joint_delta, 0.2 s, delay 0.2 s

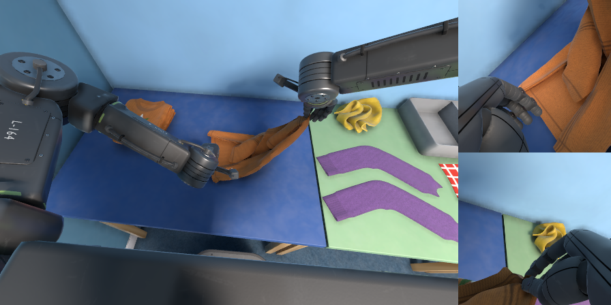R joints 123 32 -133 116 71 -75 124, 512 -184 986, 0 0 -100, 77 -64 0, 0, tips 15 41 102, 16 52 106, 2 41 104, -11 41 102, -23 42 92. L joints 91 29 -125 130 28 -80 120, 411 76 853, 4 0 -100, -100 -3 -4, 45, tips 10 -10 104, 20 -68 106, 3 -67 105, -10 -67 103, -23 -69 92. Torso joints 720. Base. Head 4 57. Camera 124 5 1376, 54 4 -84, 8 -100 0

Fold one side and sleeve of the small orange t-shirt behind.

R502500501502502498500500t503530479i501476490m502492495r500500500l500500500 L509398430473477486610501t502499501i499499500m500499500r500498500l500499500 T499 B500500500
